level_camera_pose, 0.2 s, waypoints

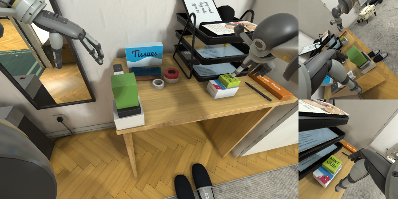R 332 271 400, -12 96 27, 92 1 38, 81, tips 13 -8 104, 18 86 105, 3 86 105, -10 87 102, -24 86 87. L -177 177 307, -2 100 0, -97 -2 -26, 81, tips 13 11 103, 18 -89 104, 3 -90 105, -10 -90 102, -24 -88 86. Camera 1156, 0 71 70, 100 0 0
R583568350488596527592501538081t500500500i500500500m500500500r500500500l500500500 L456544327498600500403498474081t500500500i500500500m500500500r500500500l500500500

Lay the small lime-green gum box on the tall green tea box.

R586571360487594531595503531081 L444544326497600500403497474080r500501500
